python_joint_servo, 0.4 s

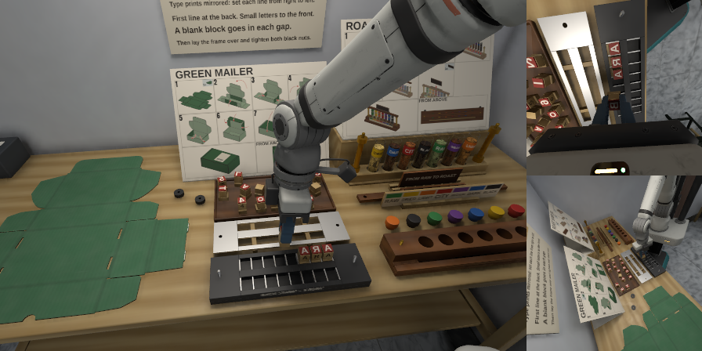R joints 3 16 122 10 44 -64, 475 4 89, -3 12 -99, -80 60 10, 18. Torso joints 419. Base. Camera 225 261 521, 60 -49 -63, -64 -77 -1
arm.servo_j([0.055, 0.287, 2.130, 0.176, 0.772, -1.109])
arm.gripper.move(0.018)
torso.move(0.419)
base.move(0.000, 0.000, 0.000)

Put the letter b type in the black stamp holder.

arm.servo_j([0.067, 0.295, 2.209, 0.202, 0.699, -1.213])
arm.gripper.move(0.000)
